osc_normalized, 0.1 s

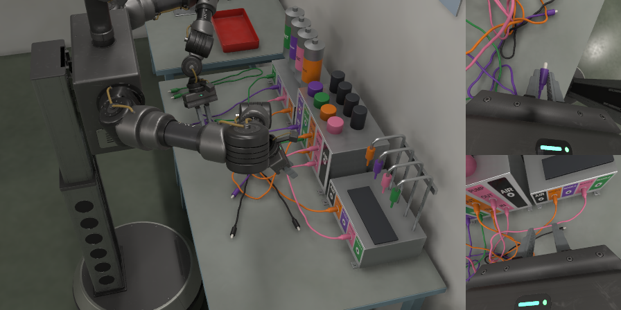R 536 -300 218, 57 0 -82, 0 -100 0, 34. L 340 52 141, 11 -50 -86, -98 -20 0, 15. Base. Camera 108 -1380 1420, 16 69 -70, 97 -23 -1

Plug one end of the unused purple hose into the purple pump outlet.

[0.000, 0.000, 0.000, 0.000, 0.000, 0.000, 0.38, 0.094, 0.034, 0.051, -0.008, -0.005, 0.175, 0.99, 0.000, 0.000, 0.000]
